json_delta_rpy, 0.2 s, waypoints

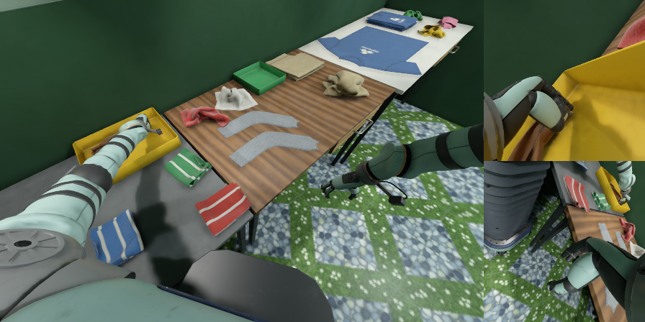R 423 -209 854, 0 -24 -97, 2 97 -24, 53, tips 13 7 104, 18 72 106, 3 72 105. L 616 619 804, 36 24 -90, -74 -51 -44, 0, tips 18 -37 68, 15 -37 103, 5 -37 62. Base. Head 14 49. Camera 122 20 1382, 56 16 -81, 25 -97 -3

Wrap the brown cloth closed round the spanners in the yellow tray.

{"right": {"position": {"x": 0.0, "y": -0.1, "z": -0.1}, "thumb": {"thumb_x": 0.0, "thumb_y": -0.1, "thumb_z": 0.0}, "index": {"index_x": -0.1, "index_y": 0.5, "index_z": -0.1}, "middle": {"middle_x": 0.0, "middle_y": 0.2, "middle_z": 0.0}}, "left": {"position": {"x": -2.9, "y": 2.0, "z": 0.5}, "thumb": {"thumb_x": 0.4, "thumb_y": -0.9, "thumb_z": -0.1}, "index": {"index_x": -0.2, "index_y": -1.4, "index_z": 0.1}, "middle": {"middle_x": -0.1, "middle_y": -0.2, "middle_z": -0.1}}, "head": {"pan": -0.1, "tilt": 0.0}}
